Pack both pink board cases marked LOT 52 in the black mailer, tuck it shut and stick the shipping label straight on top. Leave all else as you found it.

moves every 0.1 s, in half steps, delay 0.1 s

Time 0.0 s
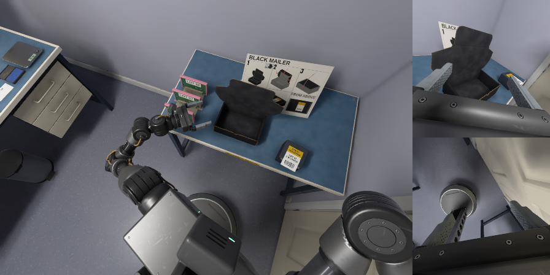C570 R617682197500600500573500432110e583601248 L500695357594507534534489407110e393725304

hold
B498500504
B494500513
B488500526
L493498498 B483499539
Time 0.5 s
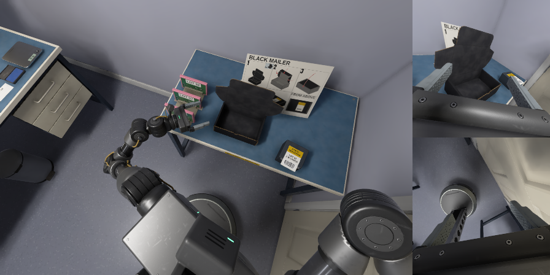C570 R617682199500600500575500434110e581601249 L496696356593507536537489408110e391725301

R494496500 B478499550
B473499558
B470498565
L500498497 B467498573
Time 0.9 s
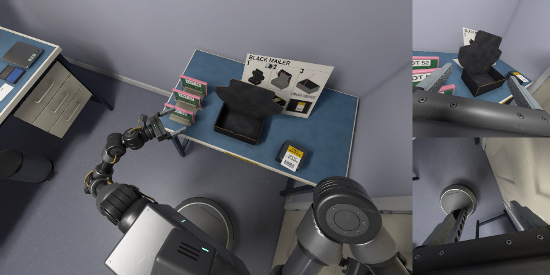C570 R611682212500600500585500447110e569601255 L466696348586507551551489415110e373725279

R499500499 B466498574
B466498575
B467498573
B469498568
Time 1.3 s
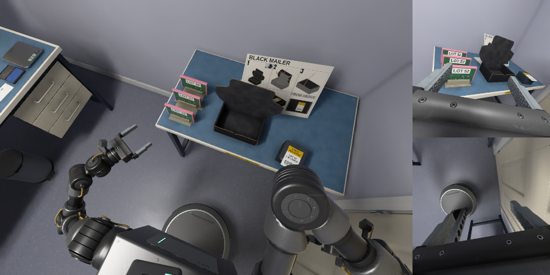C570 R598682228500600500595500468110e548601261 L426695327572507569569489429110e352725240

L503500500 B472498561
B475498554
B480499542
R503502500 L503500503 B485499531
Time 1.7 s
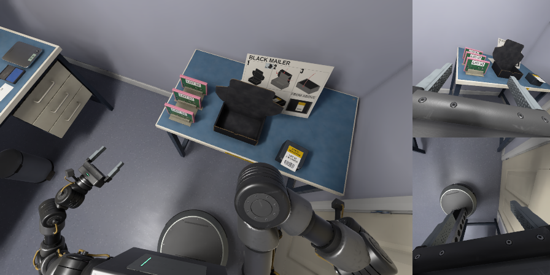C570 R586682239500600500599500486110e530601262 L399695304558507581581489443110e342725203

R504502502 B491499519
R504502502 L504502504 B498499509
R504502502 L505502506 B505500512
B514500527
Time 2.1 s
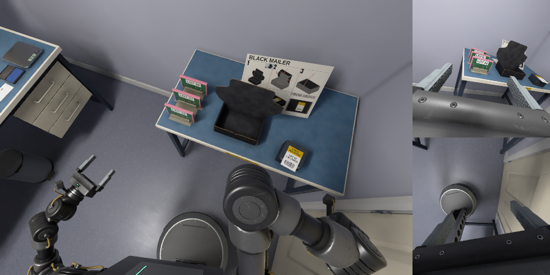C570 R583682241500600500600500490110e524601261 L393695298554507584584489447110e340725191

R500500506 L498502504 B522500545
L494502503 B528501558
R494500508 B530501566
B531502565
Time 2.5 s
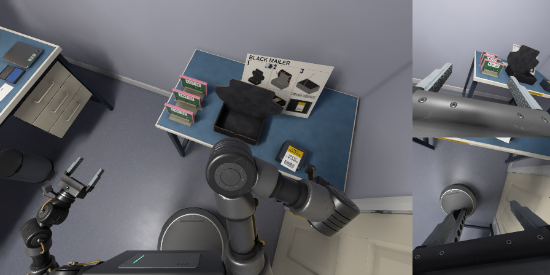C570 R573682267500600500600500504110e515601276 L377695296542507591591489459110e340725184

B528501559
B523501548
B516501534
R503498495 B508500516
